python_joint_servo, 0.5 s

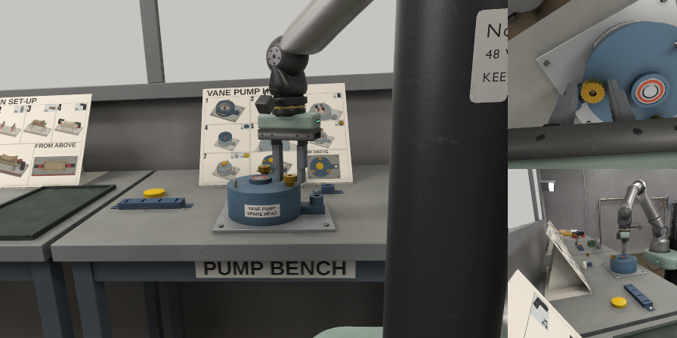R joints 12 28 50 108 -26 56 -108, 463 216 95, 0 0 -100, 39 92 0, 35. Torso joints 477. Camera -237 225 272, 97 9 -22, 8 -100 -4
arm.servo_j([0.209, 0.490, 0.867, 1.878, -0.448, 0.981, -1.888])
arm.gripper.move(0.035)
torso.move(0.477)

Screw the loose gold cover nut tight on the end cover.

arm.servo_j([0.369, 0.620, 1.124, 1.881, -0.647, 1.062, -2.776])
